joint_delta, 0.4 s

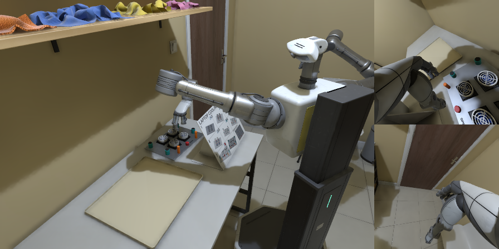R joints -14 85 52 127 91 -91 31, 427 -523 362, 0 0 -100, 100 0 0, 104, tips 9 -10 133, 25 112 135, 7 113 135, -11 113 131. L joints 96 73 -104 98 -86 104 -17, 509 393 169, 0 0 -100, 55 -84 0, 69, tips 12 -8 134, 26 -93 136, 7 -94 135, -11 -44 72. Torso joints 662. Base. Camera -539 856 819, 78 -38 -49, -46 -89 -5

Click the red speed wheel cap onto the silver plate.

L505508502501499509492499t500500500i500500500m500500500r500500499 B500500500
